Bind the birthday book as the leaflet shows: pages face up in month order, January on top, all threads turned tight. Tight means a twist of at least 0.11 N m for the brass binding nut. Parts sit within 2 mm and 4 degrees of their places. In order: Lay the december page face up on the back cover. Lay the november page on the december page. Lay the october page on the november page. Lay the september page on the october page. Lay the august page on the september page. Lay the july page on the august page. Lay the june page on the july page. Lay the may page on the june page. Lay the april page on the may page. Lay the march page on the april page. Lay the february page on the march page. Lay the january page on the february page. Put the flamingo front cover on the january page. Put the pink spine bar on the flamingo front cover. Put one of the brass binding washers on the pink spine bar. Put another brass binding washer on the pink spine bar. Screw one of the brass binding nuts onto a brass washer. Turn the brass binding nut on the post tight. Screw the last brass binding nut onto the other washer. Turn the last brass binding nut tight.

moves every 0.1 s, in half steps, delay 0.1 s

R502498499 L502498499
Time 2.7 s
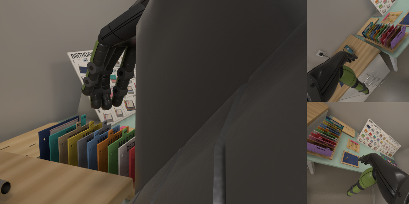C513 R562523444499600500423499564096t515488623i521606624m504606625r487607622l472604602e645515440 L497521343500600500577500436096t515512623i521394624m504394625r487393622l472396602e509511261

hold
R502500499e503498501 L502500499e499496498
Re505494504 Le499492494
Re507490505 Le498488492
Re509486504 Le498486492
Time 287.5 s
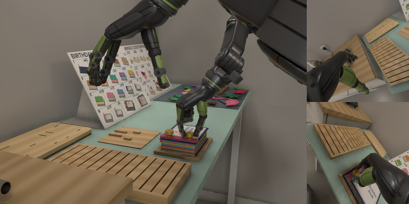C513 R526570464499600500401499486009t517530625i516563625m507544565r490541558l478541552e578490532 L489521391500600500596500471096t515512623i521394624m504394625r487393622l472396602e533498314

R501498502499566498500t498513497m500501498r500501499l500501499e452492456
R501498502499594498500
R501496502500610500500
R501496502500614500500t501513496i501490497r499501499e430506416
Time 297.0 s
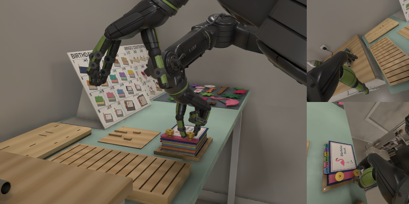C513 R526570464499600499580501560013t516527624i516565625m507545563r490542556l478542551e551500502 L489521391500600500596500471096t515512623i521394624m504394625r487393622l472396602e534498314

R501498502501392502500
R500498500501392502500i500498500e509472504
R502498499500404500500
R503498501500426500500
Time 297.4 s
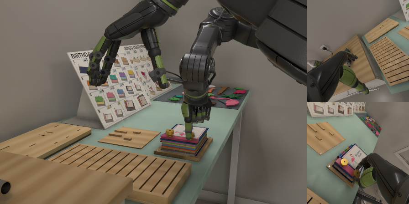C513 R526570464499600499512501599013t516527624i516564625m507545563r490542556l478542551e552496501 L489521391500600500596500471096t515512623i521394624m504394625r487393622l472396602e533498314

R503498501500454500500t499504500i499503500m500498511r500498510l501497508
R502498499500480500500
Rt499501500
R503498501t500502500i500496500r500500502l500500502
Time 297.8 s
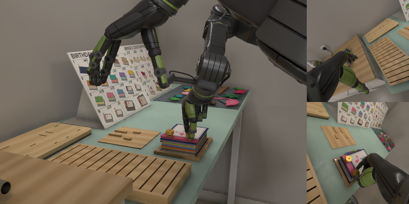C513 R526570464500600499483501599011t515529624i515567625m507543573r490540565l479539559e554493504 L489521391500600500596500471096t515512623i521394624m504394625r487393622l472396602e533498314

Rt501506498i501491498m500501498r500500498l500501498
Rt501510497i501488497m500500497r500500497l501500497
Rm500500497l501501497
Rt500510498m500500497r500500497l501501497
R503498501501510502500m500500497r500500497
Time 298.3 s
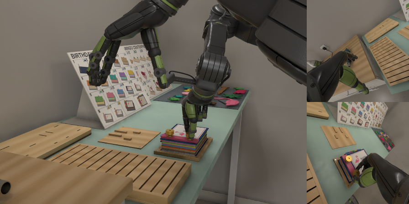C513 R526570464500600499483501599009t515530624i515564625m507543571r490540563l479539557e554493504 L489521391500600500596500471096t515512623i521394624m504394625r487393622l472396602e533498314

R503498501500528500500m500500497l500500498
R504498503500550500500m500500497r500501497l500500498
R502498503500570500500
R504498503500574500500t502510497m500500497r500501497l500501498e489514485
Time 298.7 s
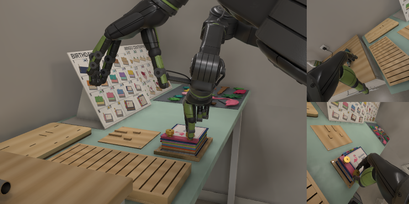C513 R526570464499600499504501600008t514530624i515564625m507544567r490540560l479540554e552495502 L489521391500600500596500471096t515512623i521394624m504394625r487393622l472396602e533498314

R504498503500560500500
R503498501500538500500
R503498501m500501498r500501499l500501499
hold
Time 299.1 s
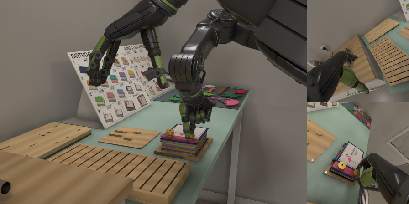C513 R526570464499600500547501589008t514530624i515564625m507544564r490541557l478541552e551497500 L489521391500600500596500471096t515512623i521394624m504394625r487393622l472396602e533498314

hold
R503498501500520500500t502515495i502486496r500501499
R503498501500540500500t503517494i503484495
R503498501500552500500t503518494i503482494
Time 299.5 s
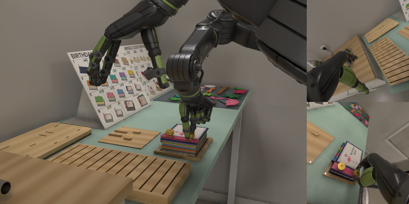C513 R526570464499600500553501585009t515530624i515564625m507545563r490542556l478542551e551498500 L489521391500600500596500471096t515512623i521394624m504394625r487393622l472396602e534498314

R503498501498560501500
R503498501498564501500
R503498501500564500500
R503498501500564500500
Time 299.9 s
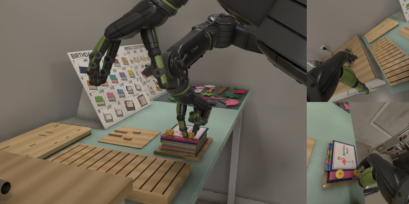C513 R526570464499600499584501555008t515531624i515564625m507545563r490543556l478542551e551501502 L489521391500600500596500471096t515512623i521394624m504394625r487393622l472396602e534498314

R503498501498564501500
R503498501498562501500e511502524
R503498501498562501500
R502498499500562500500
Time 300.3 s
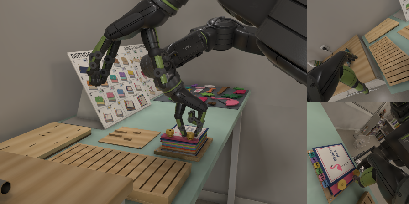C513 R526570464499600500600501510008t515531624i515563625m507545563r490543556l478542551e553503507 L489521391500600500596500471096t515512623i521394624m504394625r487393622l472396602e534498314

R502498499500564500500
R502498499498564501500
R502498499498560501500
R503498501500478500500t507518494
